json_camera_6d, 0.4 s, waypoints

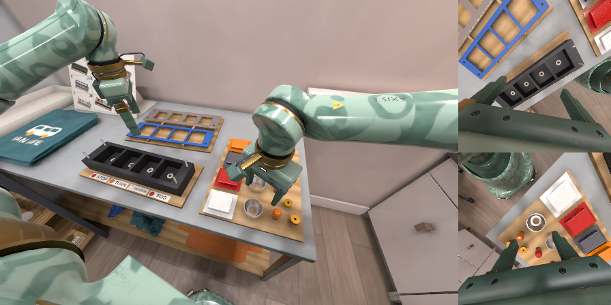R 81 93 380, 0 70 72, -71 -50 49, 68. L -274 -97 445, 0 70 72, 40 66 -64, 110. Base. Head 25 46. Camera 1244, 0 -70 -72
{"right": {"position": [0.081, 0.093, 0.380], "rotation": [-0.700, 0.510, -0.500, -0.715, -0.501, 0.488], "gripper": 0.068}, "left": {"position": [-0.274, -0.097, 0.445], "rotation": [0.918, -0.284, 0.277, 0.397, 0.660, -0.638], "gripper": 0.110}, "base": [0.000, 0.000, 0.000], "head": [0.441, 0.797]}

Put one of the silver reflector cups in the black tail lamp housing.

{"right": {"position": [0.072, 0.159, 0.445], "rotation": [-0.769, 0.455, -0.449, -0.639, -0.553, 0.534], "gripper": 0.068}, "left": {"position": [-0.274, -0.097, 0.446], "rotation": [0.918, -0.284, 0.278, 0.397, 0.660, -0.638], "gripper": 0.110}, "base": [0.000, 0.000, 0.000], "head": [0.441, 0.797]}
